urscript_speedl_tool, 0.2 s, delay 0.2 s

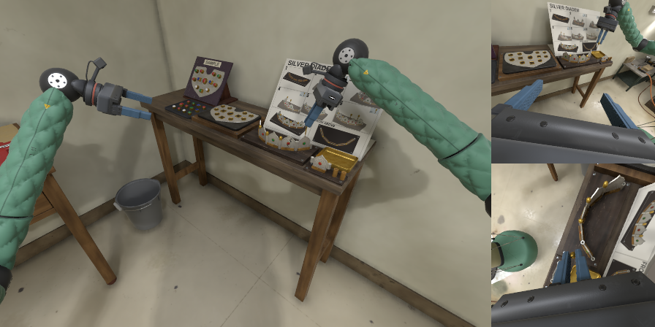R 204 307 669, -38 93 4, 11 1 99, 11. L -299 255 659, 87 39 29, 29 4 -96, 110. Camera 449, 0 58 82, 100 0 0

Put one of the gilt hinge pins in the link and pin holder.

speedl(in_tool([-0.112, -0.106, -0.045, -0.27, 0.00, 0.62]), a=5) # right
rq_move(235) # right
speedl(in_tool([-0.002, -0.001, -0.003, 0.00, 0.00, 0.00]), a=5) # left
rq_move(0) # left
